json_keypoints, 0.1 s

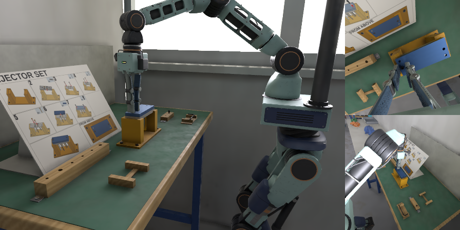R 525 341 138, 0 2 -100, -13 -99 -2, 17. Base. Camera 98 1122 346, 33 -91 -26, -94 -34 2
{"arm": {"points": [524.7, 338.7, 257.8, 526.9, 358.9, 138.1, 522.2, 322.3, 137.5]}, "base": [0.0, 0.0, 0.000]}

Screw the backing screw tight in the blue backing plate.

{"arm": {"points": [524.8, 338.3, 258.5, 517.9, 358.1, 138.9, 530.9, 323.6, 138.2]}}
